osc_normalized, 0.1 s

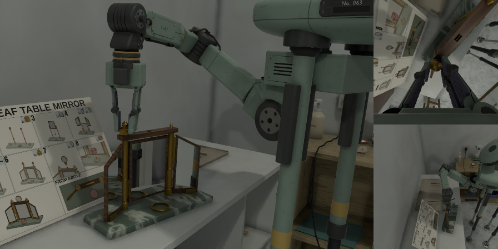R 420 365 237, 0 0 -100, -75 -66 0, 25. Base. Camera -332 839 428, 73 -65 -21, -66 -75 5

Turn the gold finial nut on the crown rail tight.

[0.000, 0.000, 0.000, 0.000, 0.000, 0.000, 0.42, 0.000, 0.000, 0.000]
